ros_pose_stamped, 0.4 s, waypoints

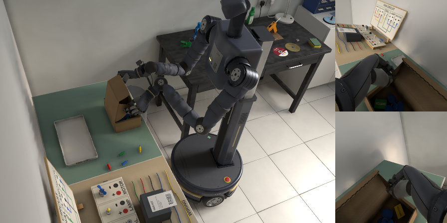R 627 -112 159, 67 49 -56, 59 -81 1, 1, tips 16 38 124, 21 56 127, 4 53 124, -13 49 121, -28 50 109. L 595 67 159, 80 -22 -56, -27 -96 -1, 2, tips 17 -39 124, 21 -58 127, 4 -54 127, -12 -49 121, -27 -49 109. Base. Camera 767 1248 1366, -22 -66 -71, -97 24 8
right_pose: {position: {x: 0.6268, y: -0.1119, z: 0.1593}, orientation: {x: -0.838, y: -0.278, z: -0.447, w: 0.141}}
right_gripper: {position: 0.0008}
right_thumb: {thumb_x: 0.0165, thumb_y: 0.0384, thumb_z: 0.1243}
right_index: {index_x: 0.0212, index_y: 0.0559, index_z: 0.1270}
right_middle: {middle_x: 0.0040, middle_y: 0.0526, middle_z: 0.1238}
right_ring: {ring_x: -0.0128, ring_y: 0.0492, ring_z: 0.1213}
right_little: {little_x: -0.0275, little_y: 0.0503, little_z: 0.1088}
left_pose: {position: {x: 0.5953, y: 0.0669, z: 0.1587}, orientation: {x: 0.875, y: -0.123, z: 0.465, w: 0.061}}
left_gripper: {position: 0.0016}
left_thumb: {thumb_x: 0.0167, thumb_y: -0.0395, thumb_z: 0.1239}
left_index: {index_x: 0.0212, index_y: -0.0582, index_z: 0.1268}
left_middle: {middle_x: 0.0038, middle_y: -0.0539, middle_z: 0.1265}
left_ring: {ring_x: -0.0122, ring_y: -0.0494, ring_z: 0.1214}
left_little: {little_x: -0.0271, little_y: -0.0491, little_z: 0.1090}
base: {forward: 0.0000, left: 0.0000, turn_left: 0.000}

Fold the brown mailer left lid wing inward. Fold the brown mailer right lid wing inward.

right_pose: {position: {x: 0.6048, y: -0.1123, z: 0.1210}, orientation: {x: -0.832, y: -0.274, z: -0.457, w: 0.153}}
right_gripper: {position: 0.0000}
right_thumb: {thumb_x: 0.0153, thumb_y: 0.0486, thumb_z: 0.1212}
right_index: {index_x: 0.0204, index_y: 0.0466, index_z: 0.1232}
right_middle: {middle_x: 0.0040, middle_y: 0.0524, middle_z: 0.1237}
right_ring: {ring_x: -0.0118, ring_y: 0.0482, ring_z: 0.1213}
left_pose: {position: {x: 0.5728, y: 0.0599, z: 0.1217}, orientation: {x: 0.866, y: -0.125, z: 0.480, w: 0.066}}
left_gripper: {position: 0.0000}
left_thumb: {thumb_x: 0.0148, thumb_y: -0.0484, thumb_z: 0.1209}
left_index: {index_x: 0.0204, index_y: -0.0475, index_z: 0.1234}
left_middle: {middle_x: 0.0045, middle_y: -0.0484, middle_z: 0.1232}
left_ring: {ring_x: -0.0122, ring_y: -0.0484, ring_z: 0.1214}
left_little: {little_x: -0.0271, little_y: -0.0498, little_z: 0.1089}
